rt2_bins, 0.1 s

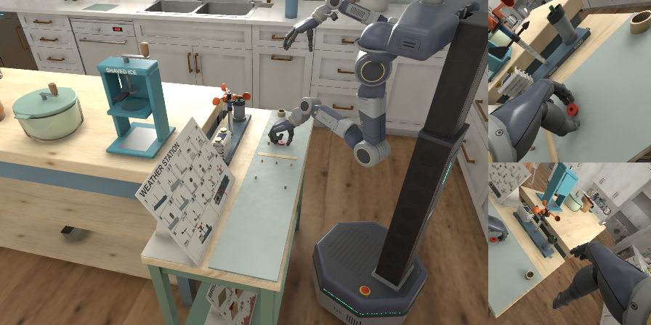R 585 -116 1121, 10 14 -98, 57 80 17, 96, tips 15 -12 123, 21 106 124, 4 106 125, -13 107 122, -28 104 102. L 438 171 823, 0 0 -100, -95 -31 0, 38, tips 15 -20 124, 24 -74 125, 6 -73 125, -10 -40 66, -22 -39 59. Base. Camera -353 1214 1705, 56 -57 -61, -73 -69 -2

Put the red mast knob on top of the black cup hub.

0 128 128 128 128 128 128 0 128 128 128 128 128 128 128 128 128 128 128 128 128 128 128 128 128 128 128 128 128 157 128 126 128 128 130 128 128 130 128 128 128 128 128 128 128 128 128 128
